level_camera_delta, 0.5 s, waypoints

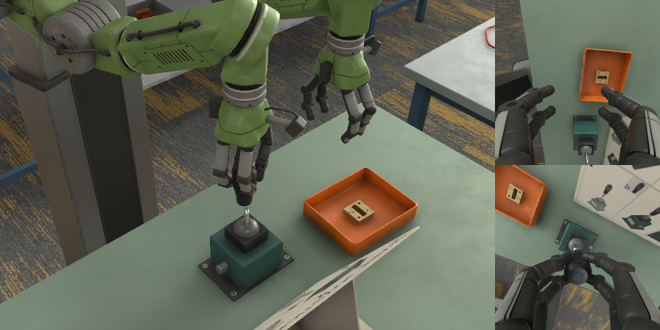R -3 620 687, 0 100 0, -39 0 -92, 12, tips 19 -14 145, 18 15 145, -18 14 145, -18 -13 145. L 161 649 872, 0 100 -1, 64 0 -76, 70, tips 19 43 146, 18 -43 146, -18 -43 147, -18 42 146. Base. Camera 827, 0 65 76, 100 0 0

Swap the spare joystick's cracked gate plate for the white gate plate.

R504501503500498500488t498520490i508470484m508472485r508527486 L499499499501500500500t500501500i500500500m500499500r500500500 B500500500
